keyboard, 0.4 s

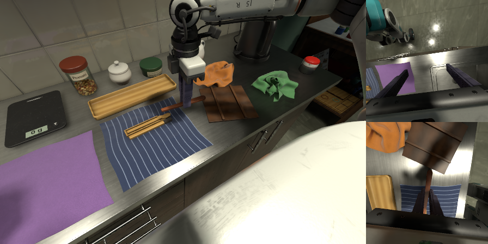R 8 366 393, 0 100 0, 39 0 -92, 14. L -497 187 -103, 0 100 0, -85 0 -53, 128. Base. Head -32 50. Camera 1347, 0 77 64, 100 0 0

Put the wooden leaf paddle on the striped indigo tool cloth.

R> a80 f4 s24 q8 x4
